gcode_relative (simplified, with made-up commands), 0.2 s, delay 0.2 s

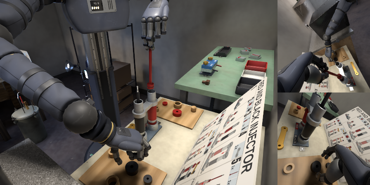R 563 -127 69, 0 0 -100, 18 98 0, 53, tips 15 13 124, 24 81 125, 6 80 125, -9 40 65, -22 39 60. L 428 43 358, 0 -1 -100, -64 77 -1, 2, tips 15 -38 125, 24 -56 125, 7 -53 126, -10 -41 61, -21 -40 55. Base. Camera 883 -253 475, -78 41 -47, 49 87 -6

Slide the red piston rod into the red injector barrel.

T1 G91 G1 X-0.1 Y-0.3 Z-16.2 A0.0 B0.0 C0.0 S53.1
T2 G91 G1 X-0.5 Y0.7 Z-2.7 A0.0 B0.0 C0.0 S0.0
